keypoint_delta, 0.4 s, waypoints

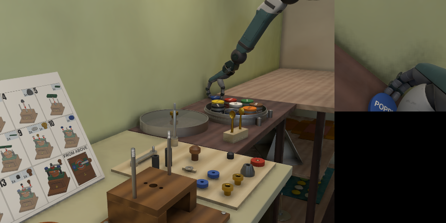R 243 371 1692, 0 100 0, -77 0 64, 50, tips 16 14 124, 24 78 126, 7 78 125. Base. Camera 1250, 0 26 97, 100 1 0

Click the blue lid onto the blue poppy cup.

R500496499486500511513500489t501518497i499492499m499493499 B500500500
